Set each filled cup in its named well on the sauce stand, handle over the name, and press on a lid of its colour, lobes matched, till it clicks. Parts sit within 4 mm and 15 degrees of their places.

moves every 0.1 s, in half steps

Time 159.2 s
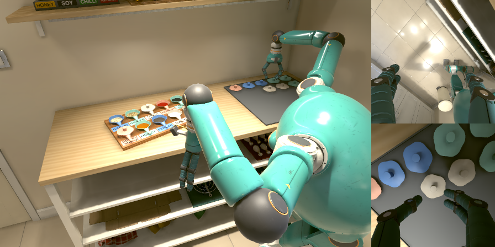C534 R626658603500600500600500491042t500470646i512529647m488529647e673592545 L505633384500600499549501587126t500575645i512426647m488426647e530598317

hold
hold
hold
hold
R500534500t500506500i500495500m500495500
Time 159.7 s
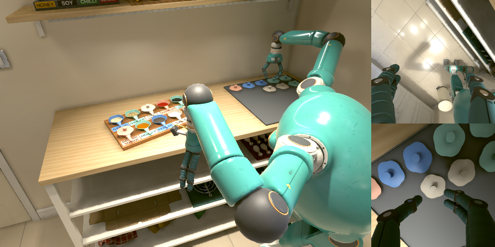C534 R626659603500600500600500491042t500470646i512529647m488529647e673592545 L505633384500600499549501587126t500575645i512426647m488426647e530598317

R501564501
R501566501500502500500i500495500m500495500
R500550500t500506500i500495500m500495500
R500534500t500506500i500495500m500495500
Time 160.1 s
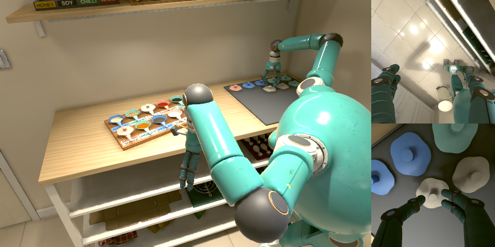C534 R627672603500600499599500490029t500477646i512523647m488523647e671593546 L505633384500600499549501587126t500575645i512426647m488426647e530598317

R500522500i500495500m500495500
R500512500t500506500i500495500m500495500
Rt500506500i500495500m500495500
Rt500506500i500495500m500495500
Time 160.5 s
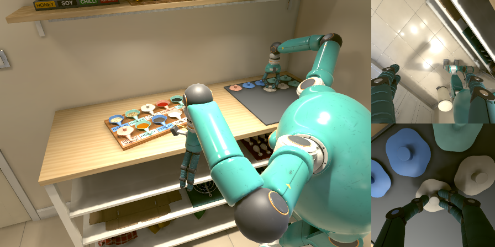C534 R627674603500600499599500490016t500484646i512517647m488517647e671593547 L505633384500600499549501587126t500575645i512426647m488426647e530598317

Rt500506500i500495500m500495500
Rt500501500i500495500m500499500
Ri500495500
Rt500499499i500495500m500500499
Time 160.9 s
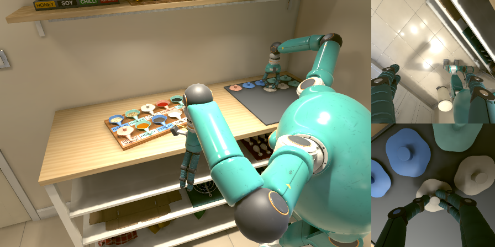C534 R627674603500600499600500490013t500485646i512512647m488517647e671593547 L505633384500600499549501587126t500575645i512426647m488426647e530598317

Ri500494499
Ri500494500
Ri500494500
R500496500i500499500
